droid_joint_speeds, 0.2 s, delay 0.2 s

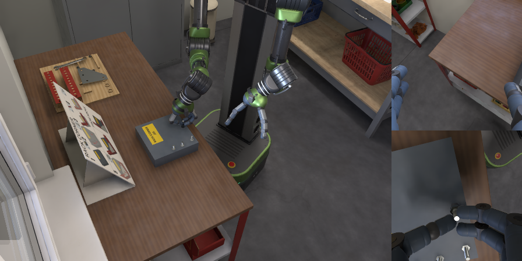R joints -38 27 83 -35 -96 -121, 549 70 79, -8 -2 -100, -86 51 6, 0, tips 0 -9 130, 12 8 131, -12 6 130. L joints 28 3 134 49 -108 80, 511 338 214, 62 16 -77, 12 -99 -11, 126, tips 0 75 145, 12 -74 147, -12 -74 147. Torso joints 619. Base. Camera 1387 736 1229, -54 -39 -74, -62 78 4

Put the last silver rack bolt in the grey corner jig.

[0.02, -0.03, 0.00, 0.09, 0.10, -0.07, 1.00, 0.000, 0.000, 0.000, 0.000, 0.000, 0.000, 0.000, 0.000, 0.000, 0.00, 0.00, 0.00, 0.00, 0.00, 0.00, 0.00, 0.000, 0.000, 0.000, 0.000, 0.000, 0.000, 0.000, 0.000, 0.000, 0.000, 0.000, 0.000, 0.00]
